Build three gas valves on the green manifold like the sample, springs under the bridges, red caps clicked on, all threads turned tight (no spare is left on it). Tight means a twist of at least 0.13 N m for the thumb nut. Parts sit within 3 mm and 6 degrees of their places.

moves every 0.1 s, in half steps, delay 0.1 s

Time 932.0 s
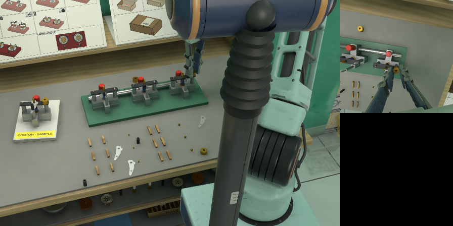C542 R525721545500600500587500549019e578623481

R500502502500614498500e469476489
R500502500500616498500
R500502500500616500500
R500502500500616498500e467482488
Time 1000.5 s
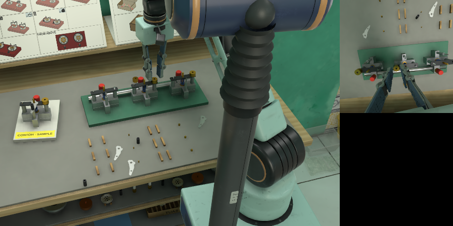C542 R494715536500600500413500451029e521611461

R473486540493436495500
R471506540493432495500
R473524542495430493500
R473532540497432493500
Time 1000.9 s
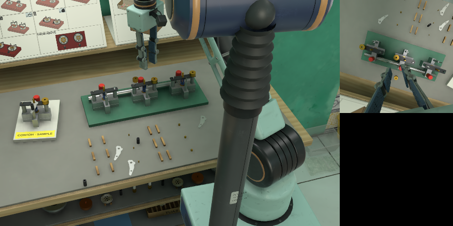C542 R488712545506600496446500416031e517621471

R471540540499432494500
R471546542499430494500
R471556542499430492500
R473562540501434492500
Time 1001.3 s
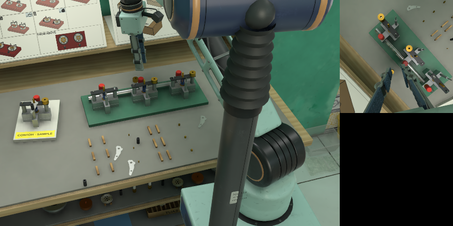C542 R483720552512599498490500401031e514631477

R479562531503450494500
R487552518502468498500
R492534509502484500500
R498514502
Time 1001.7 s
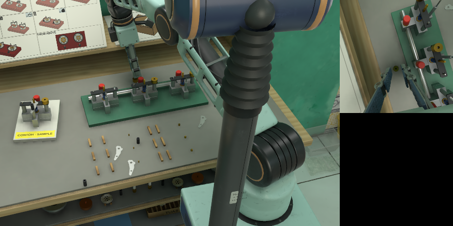C542 R478734559517598504530499404031e509644482

R500504500
hold
R500500500500500500500
hold
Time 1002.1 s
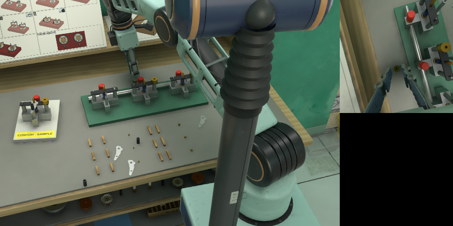C542 R478735559517598505530500405031e509644482

R500500500
R500510500
R500518500
R500522500
R500518500
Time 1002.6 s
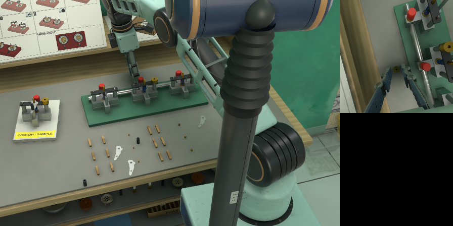C542 R478738559517598505530500405031e509645483

R500510500
hold
R500500500
R500500500500500500469
hold
